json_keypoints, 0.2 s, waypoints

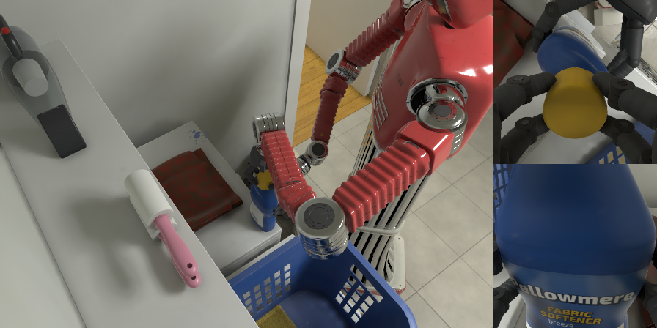R 402 218 980, 61 77 -17, 79 -62 0, 98, tips 19 -58 147, 18 56 147, -18 53 146, -18 -53 147. L 403 221 1104, 1 0 -100, -99 13 -1, 27, tips 20 21 146, 18 -23 146, -18 -22 146, -18 23 146. Camera 324 933 2184, 11 -57 -81, -98 -18 -1
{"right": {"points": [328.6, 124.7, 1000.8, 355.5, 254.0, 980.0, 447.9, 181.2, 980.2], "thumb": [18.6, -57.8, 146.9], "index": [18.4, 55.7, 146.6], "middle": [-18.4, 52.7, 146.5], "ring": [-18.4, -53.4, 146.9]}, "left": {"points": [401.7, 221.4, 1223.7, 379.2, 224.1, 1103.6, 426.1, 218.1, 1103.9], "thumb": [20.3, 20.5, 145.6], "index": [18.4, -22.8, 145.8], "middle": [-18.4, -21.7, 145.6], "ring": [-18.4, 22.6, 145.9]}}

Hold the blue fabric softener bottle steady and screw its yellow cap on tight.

{"right": {"points": [331.3, 122.9, 1000.7, 358.7, 249.1, 979.9, 442.9, 187.9, 979.7], "thumb": [18.6, -49.8, 147.9], "index": [18.4, 43.7, 147.6], "middle": [-18.4, 40.7, 147.5], "ring": [-18.4, -41.4, 147.9]}, "left": {"points": [401.0, 221.4, 1222.3, 385.2, 224.0, 1102.2, 417.9, 218.5, 1102.4], "thumb": [19.3, 13.5, 143.6], "index": [19.4, -10.8, 142.8], "middle": [-17.4, -10.7, 142.6], "ring": [-17.4, 11.6, 142.8]}}
